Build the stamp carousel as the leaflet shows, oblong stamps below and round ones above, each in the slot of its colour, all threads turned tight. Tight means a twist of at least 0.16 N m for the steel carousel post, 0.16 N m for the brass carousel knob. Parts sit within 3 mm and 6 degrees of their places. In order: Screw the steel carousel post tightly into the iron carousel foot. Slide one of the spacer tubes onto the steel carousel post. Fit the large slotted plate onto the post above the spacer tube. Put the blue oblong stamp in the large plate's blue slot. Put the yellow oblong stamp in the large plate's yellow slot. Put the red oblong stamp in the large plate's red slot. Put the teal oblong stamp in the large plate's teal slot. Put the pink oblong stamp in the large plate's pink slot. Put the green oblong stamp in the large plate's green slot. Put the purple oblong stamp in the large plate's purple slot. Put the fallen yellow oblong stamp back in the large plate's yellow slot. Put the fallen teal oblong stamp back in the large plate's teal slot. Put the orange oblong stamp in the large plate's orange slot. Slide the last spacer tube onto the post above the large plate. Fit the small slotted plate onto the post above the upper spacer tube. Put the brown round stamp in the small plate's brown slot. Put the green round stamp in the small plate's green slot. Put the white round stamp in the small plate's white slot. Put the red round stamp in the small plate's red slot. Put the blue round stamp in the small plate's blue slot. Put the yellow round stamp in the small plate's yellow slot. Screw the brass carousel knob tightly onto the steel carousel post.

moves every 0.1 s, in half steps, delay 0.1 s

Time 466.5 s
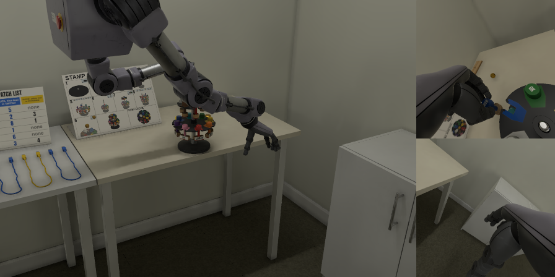C524 R551676630500600500587500548096t515488623i526605624m505606625r484606622l460602603e490591555 L480642705500600500465500406018t515471624i522440625m505437625r488459558l472461553e406608633

hold
hold
hold
L504502483502500503500
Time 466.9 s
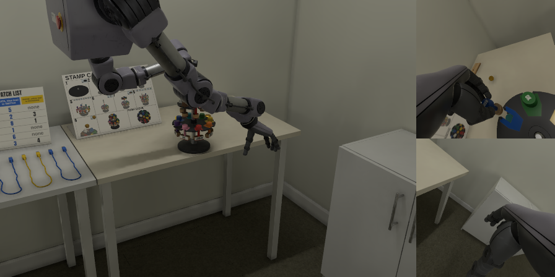C524 R551676630500600500587500548096t515488623i526605624m505606625r484606622l460602603e490591555 L483640706500600500464500407018t515471624i522440625m505437625r488459558l472461553e410608633

L510504467504500507500
L511506462
L508504469
L504502473
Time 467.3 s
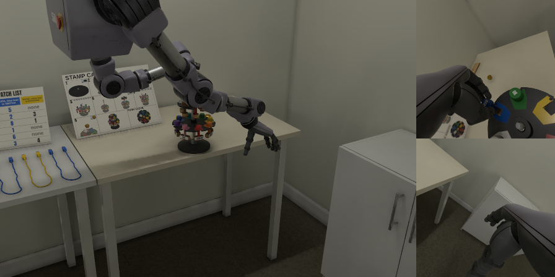C524 R551676630500600500587500548096t515488623i526605624m505606625r484606622l460602603e490591555 L484641699498600502464501407018t515471624i522440625m505437625r488459558l472461553e413609628

L504504473
L504508481
L503512493t500495499i500502500
Lt500498500i500501500m500501500
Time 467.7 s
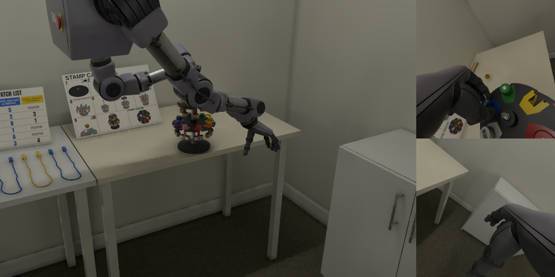C524 R551676630500600500587500548096t515488623i526605624m505606625r484606622l460602603e490591555 L485643695498600502464501407018t515471624i522440625m505437625r488459558l472461553e414610622

Lt500501500i500499500m500499500
hold
Lt500501500i500499500m500499500
Lt500501500i500499500m500499500
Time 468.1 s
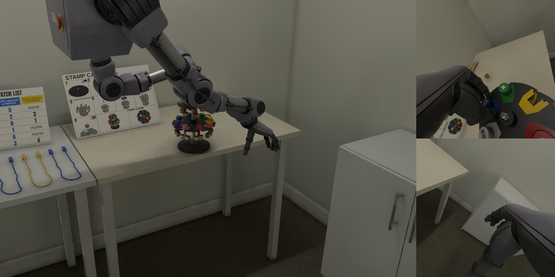C524 R551676630500600500587500548096t515488623i526605624m505606625r484606622l460602603e490591555 L485643695497600502464501407020t515473625i522439625m505436625r488459558l472461553e414610622

Lt500503500i500497500m500497500
Lt500506500i501491500m500493500r500501502l500501502
Li501491500r500501505l500501504
Lt500503500r500501505l500501504
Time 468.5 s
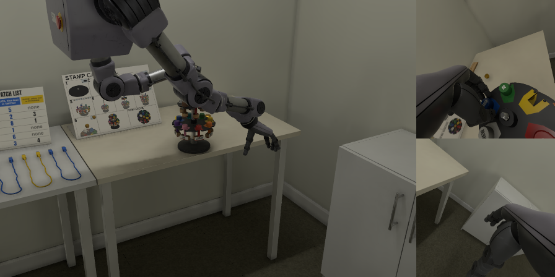C524 R551676630500600500587500548096t515488623i526605624m505606625r484606622l460602603e490591555 L485643695498600502464501407029t515476625i522433626m505432625r488459559l473461554e414610622

Lr500500505l500501504
Lr500500503l500501503
hold
hold
L500478500r500500501
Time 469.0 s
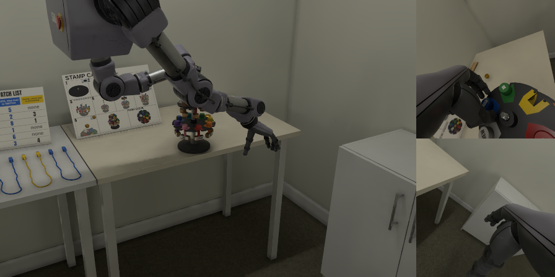C524 R551676630500600500587500548096t515488623i526605624m505606625r484606622l460602603e490591555 L485643695498600502464501407034t515478625i523429625m505429625r489460565l473462559e414610622

L497458502
L485462521500504500500
L469486541498510501500
L458518560500514500500
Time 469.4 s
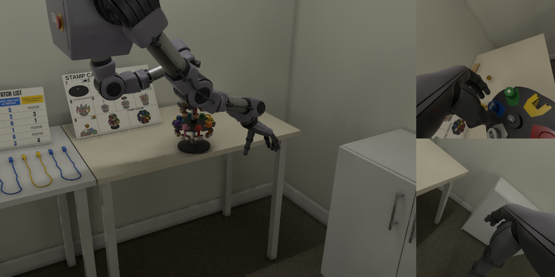C524 R551675630500600500587500548096t515488623i526605624m505606625r484606622l460602603e490591555 L484637697498600502463501407034t515478625i523429625m505429625r489460566l473463559e413609625

L457546570499518498500
L461562572499518498500
L468566573499518498500
L470570572499518498500
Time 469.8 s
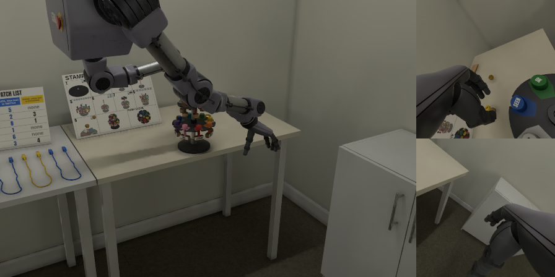C524 R551676630500600500587500548096t515488623i526605624m505606625r484606622l460602603e490591555 L476645711498600501452500412034t515478625i523429625m505429625r489460566l473463559e401606638

L470570572501518497500
L470570572501518497500
L470568569499518498500
L476554558499514498500
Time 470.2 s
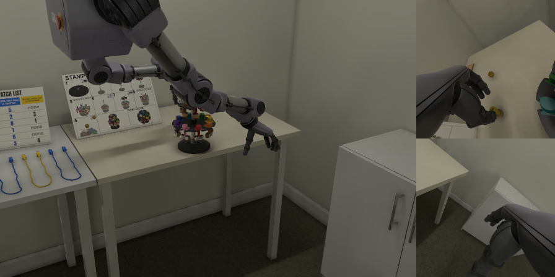C524 R551676630500600500587500548096t515488623i526605624m505606625r484606622l460602603e490591555 L469660726499600500441500419034t515478625i523429625m505429625r489460566l473463559e399602648

L484538541501510497500
L491522520
L496508505
hold
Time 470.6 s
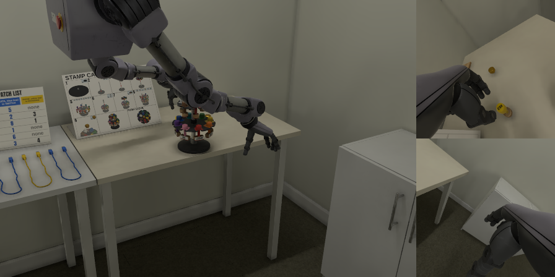C524 R551676630500600500587500548096t515488623i526605624m505606625r484606622l460602603e490591555 L466668735500600499435500424034t515478625i523429625m505429625r489460566l473463559e403598654

L500500500
L502504499
L505522497
L508540495501502502500
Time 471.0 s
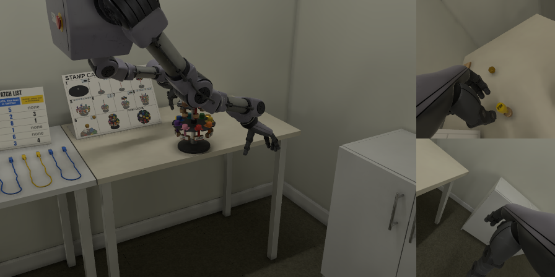C524 R551676630500600500587500548096t515488623i526605624m505606625r484606622l460602603e490591555 L466669735500600500435500424034t515478625i523429625m505429625r489460566l473463559e403598654

L510548494
L507548493
L504542495
L503532498
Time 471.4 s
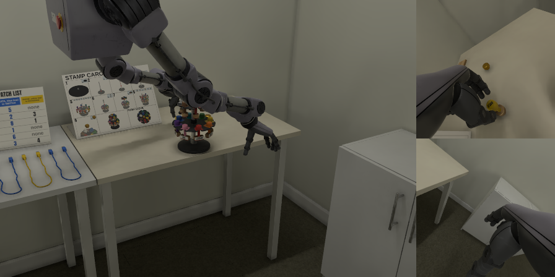C524 R551676630500600500587500548096t515488623i526605624m505606625r484606622l460602603e490591555 L467679734500600500434500425034t515478625i523429625m505429625r489460566l473463559e411598653

L500518500
hold
hold
Lt500497500i500502500m500502500
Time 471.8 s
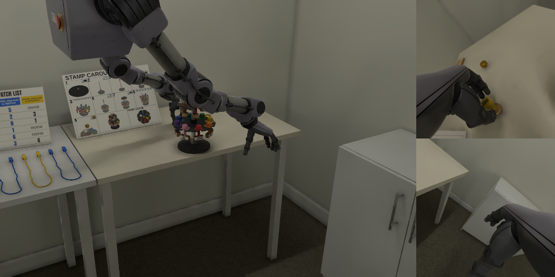C524 R551676630500600500587500548096t515488623i526605624m505606625r484606622l460602603e490591555 L467683734500600500434500425034t515478625i523429625m505429625r489460566l473463559e415598653

Lt500494500i499505500m500505500
Lt500494500i499505500
Lt500494500i499506500m500505500
Lt500495500i499506500m500505500
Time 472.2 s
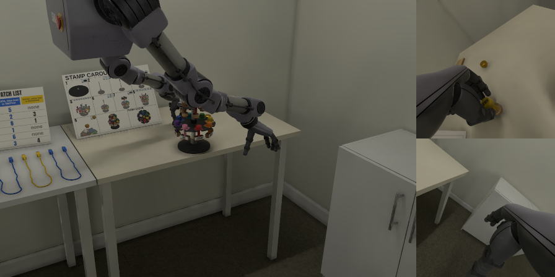C524 R551676630500600500587500548096t515488623i526605624m505606625r484606622l460602603e490591555 L467682734500600500434500425025t515473625i522433626m505433625r489460566l473463559e415598653

Lt500495500i499506500m500505500
Lt500500499i499506500m500505500
L500500500t500496499i500502499m500501499
Lt501491497i500503498m500502498r500500498l500500499
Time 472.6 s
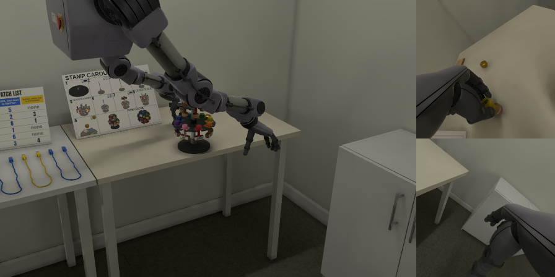C524 R551676630500600500587500548096t515488623i526605624m505606625r484606622l460602603e490591555 L467682734500600500434500425019t515472625i522439626m505438626r489460566l473463559e415598653

Lt502485496i500503498m500503498r500500497l500500497
Li500505498
Lt501488497m500505498r500500497
Lt501490497i499507498m500506498r500500497l500500498
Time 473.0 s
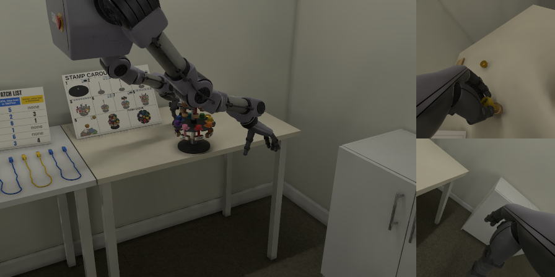C524 R551676630500600500587500548096t515488623i526605624m505606625r484606622l460602603e490591555 L467682734500600500434500425017t515469624i522437625m505436625r489460563l473463557e415598653

Ll500500498
Lr500500497l500500498
L500496500i500505498m500505498l500499498
L500476500t500491498i500504499m500504499r500499497l500499498
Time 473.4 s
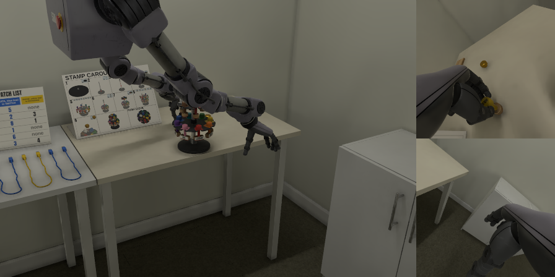C524 R551676630500600500587500548096t515488623i526605624m505606625r484606622l460602603e490591555 L467682734500600500434500425017t515469624i522438625m505437625r489460560l473463554e415598653

L503454501t500492498r500499497l500499498
L522436493500506500500t500493499m500503499
L545424485500514500500i500504499r500499499l500499499
L560420478500520500500
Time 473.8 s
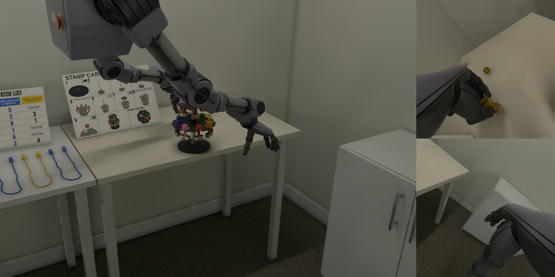C524 R551676630500600500587500549096t515488623i526605624m505606625r484606622l460602603e490591555 L470672733500600501432500427018t515470624i522438625m505437625r488459557l473461552e409599652

L566418477500522500500t501493498i500503499
L567422474498522501500t501494498r500500501
L568424473497522499500l500500501
L571430466499522498500
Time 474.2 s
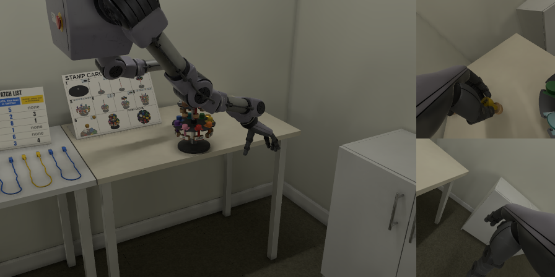C524 R551676630500600500587500548096t515488623i526605624m505606625r484606622l460602603e490591555 L484654727499600500421500439018t515470624i522438625m505437625r488458557l472461552e410599653

L573438458500522500500m500503499r500500501
L577446446500524500500
L574454438499524498500
L561468425497524499500
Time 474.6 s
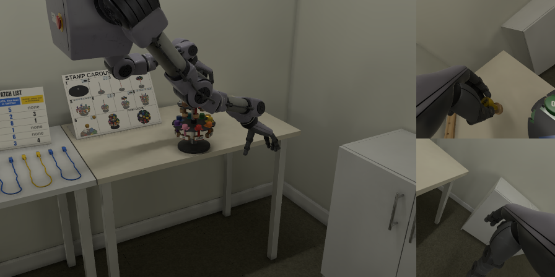C524 R551676630500600500587500548096t515488623i526605624m505606625r484606622l460602603e490591555 L500642717500600501412500453018t515470624i522438625m505437625r488458558l472461553e419598651

L548480412498524501500
L530494402500522500500
L515504398500522500500
L506510394498522501500
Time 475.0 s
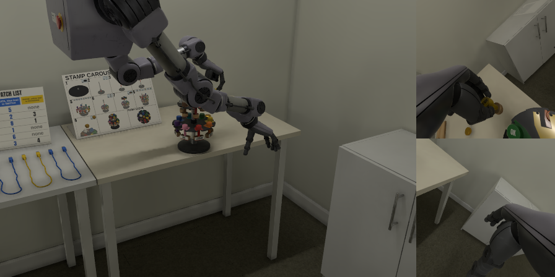C524 R551675630500600500587500548096t515488623i526605624m505606625r484606622l460602603e490591555 L509638698500600501405500469018t515470624i522438625m505437625r488458558l472461553e425601642

L504512398497522499500
L503510415499518498500
L500508436500512500500
L501504468498506501500
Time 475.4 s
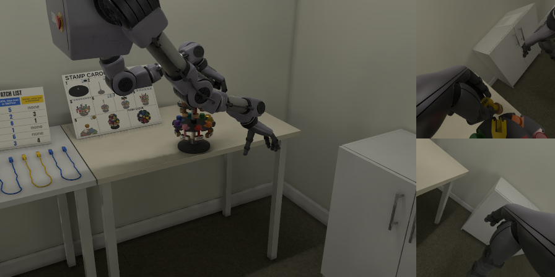C524 R551676630500600500587500548096t515488623i526605624m505606625r484606622l460602603e490591555 L510640678500600501402501482018t515470624i522438625m505437625r488458558l472461553e424607628

L502500492
hold
L500500500
L497500499
L481502503505500497500
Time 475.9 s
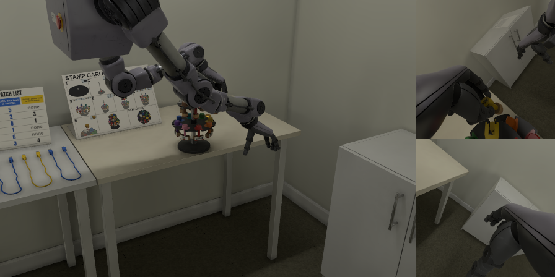C524 R551676630500600500587500548096t515488623i526605624m505606625r484606622l460602603e490591555 L510640676500600500401500484018t515470624i522438625m505437625r488458558l472461553e424607625

L464506507510500494500
L459508507
L465506508
L473502510
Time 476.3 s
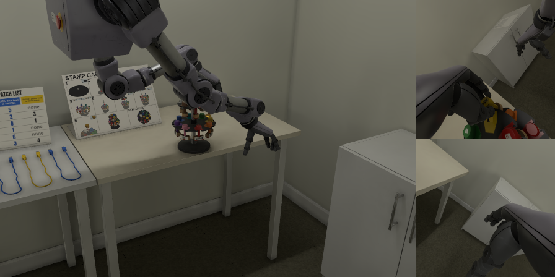C524 R551676630500600500587500549096t515488623i526605624m505606625r484606622l460602603e490591555 L504641677503600504401503484018t515470624i522438625m505437625r488458558l472461553e416609624

L476502511500498500500
L484504508500490500500
L495504508500484500500
L502506503
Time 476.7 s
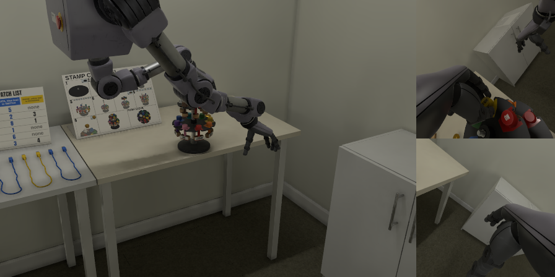C524 R551676630500600500587500548096t515488623i526605624m505606625r484606622l460602603e490591555 L499642679503600504402504481018t515470624i522438625m505437625r488458558l472461553e411610626

L501508502500496500500t500496499i500502500m500502499
Lt500499500i500501500m500501500
L500504500t500501500i500499500m500499500
hold
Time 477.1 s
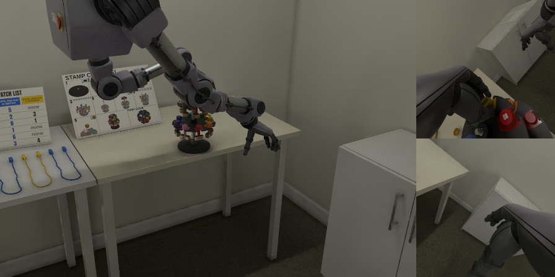C524 R551676630500600500587500548096t515488623i526605624m505606625r484606622l460602603e490591555 L499643679503600504403504476018t515470624i522437626m505436625r488458558l472461553e411610625

Lt500501500i500499500m500499500
Lt500501500i500499500m500499500
Lt500503500i500497500m500497500
Lt500508500i501493500m500494500r500501502l500501502
